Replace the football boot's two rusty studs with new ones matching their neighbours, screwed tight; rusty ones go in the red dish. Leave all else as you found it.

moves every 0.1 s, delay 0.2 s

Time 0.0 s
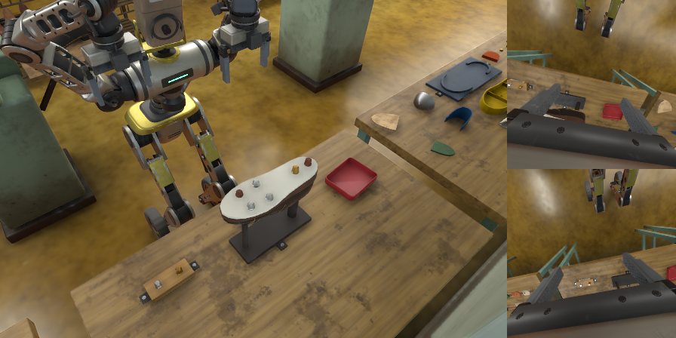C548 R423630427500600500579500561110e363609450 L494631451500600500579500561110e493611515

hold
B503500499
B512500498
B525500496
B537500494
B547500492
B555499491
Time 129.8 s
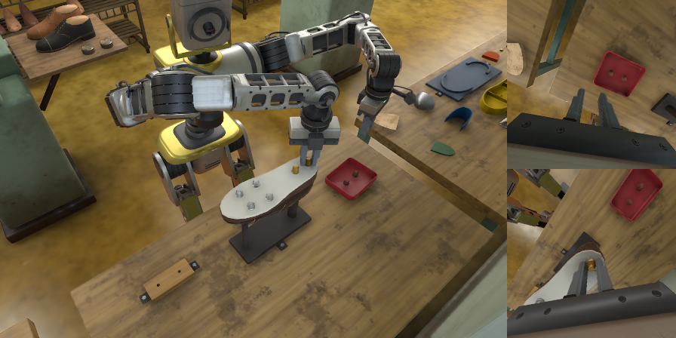C548 R533664402500600500598500480017e464599386 L584680451500600500440500420026e582637522

R500502499500511500500
hold
hold
R500500500500500500500
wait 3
R500500500500500500516
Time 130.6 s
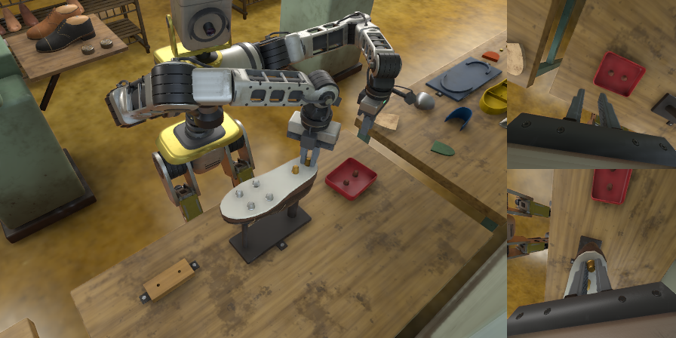C548 R533664402500600499591500458014e464597388 L584680451500600500440500420026e582637522

hold
hold
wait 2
R500498500500502500500
R500493500
R500484500500502500500
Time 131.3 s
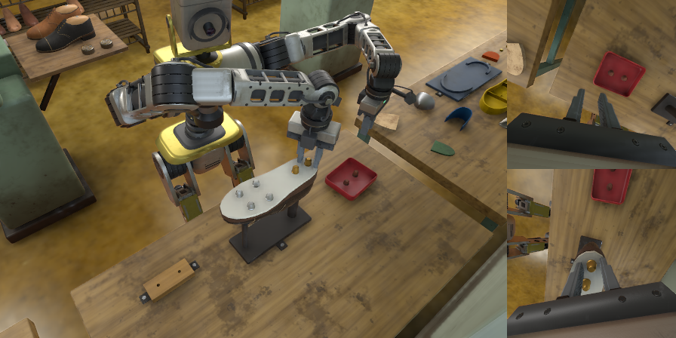C548 R533663402500600500590500456030e464597388 L584680451500600500440500420026e582637522

R497475500500499500500
R490465499500491500500
R481460498500484500500e480485498
R468464497500481500500e469484493
R458472498500480500500e461487487
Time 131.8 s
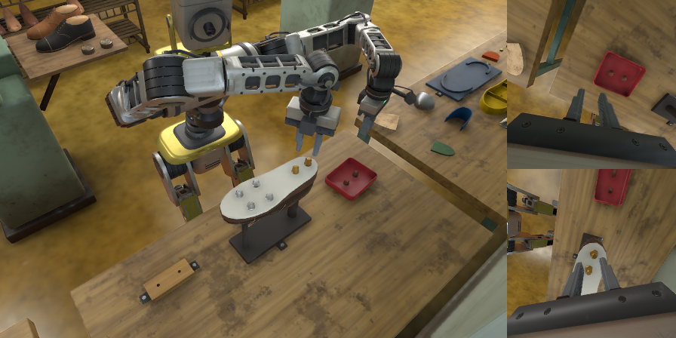C548 R529649402500600500594499467030e458592388 L584680451500600500440500420026e582637522

R455479497500480500500e460491485
R459484497500481501500e464495486
R470490498500481501500e475500489
R482494499500482501500e485502492
R492498500500489501500
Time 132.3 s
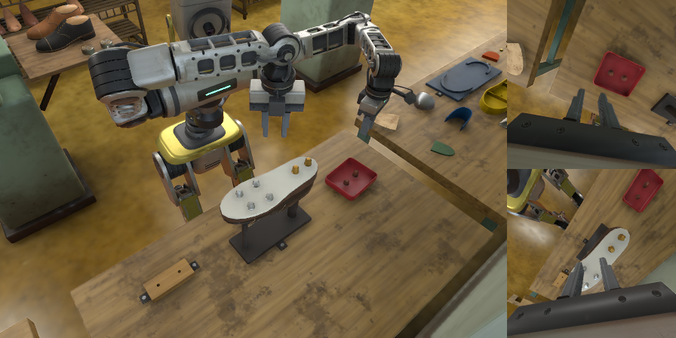C548 R509638401501600499600499503030e439588381 L584680451500600500440500420026e582637522

R498499500
hold
hold
hold
hold
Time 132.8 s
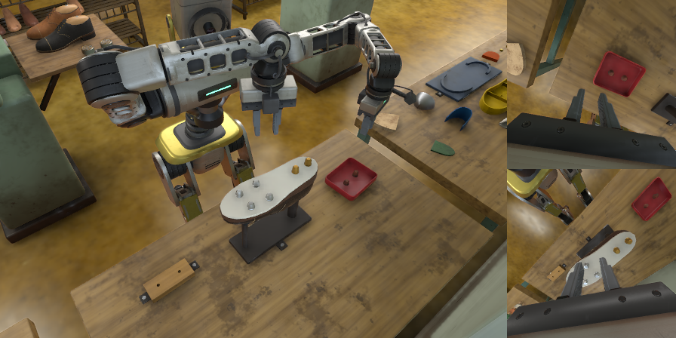C548 R506637401500600499599500512030e438589380 L584680451500600500440500420026e582637522

hold
hold
hold
hold
hold
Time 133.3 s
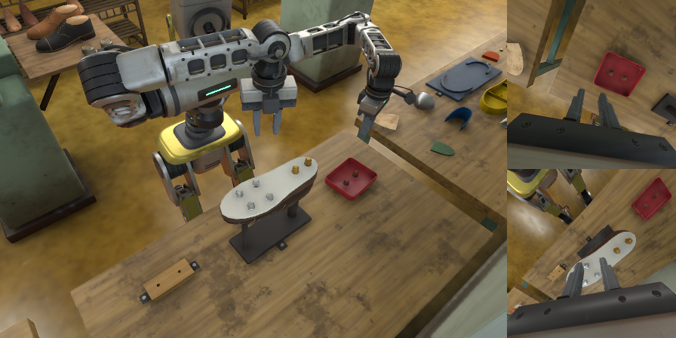C548 R506637401500600499599500512030e438589380 L584680451500600500440500420026e582637522

done
